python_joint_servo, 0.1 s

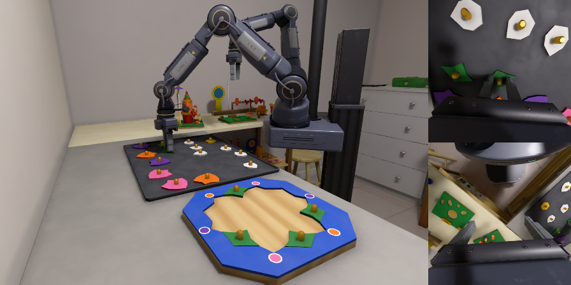R joints -30 10 4 107 -18 75 41, 342 -91 281, 0 0 -100, 0 100 0, 110. L joints 3 47 -22 86 -4 43 33, 515 347 25, 0 0 -100, -73 68 0, 27. Torso joints 510. Base. Camera 56 1183 304, 29 -92 -27, -95 -30 -2
right.servo_j([-0.523, 0.176, 0.074, 1.867, -0.312, 1.315, 0.709])
right.gripper.move(0.110)
left.servo_j([0.049, 0.812, -0.389, 1.502, -0.078, 0.756, 0.570])
left.gripper.move(0.027)
torso.move(0.510)
base.move(0.000, 0.000, 0.000)

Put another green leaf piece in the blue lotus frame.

left.gripper.move(0.000)
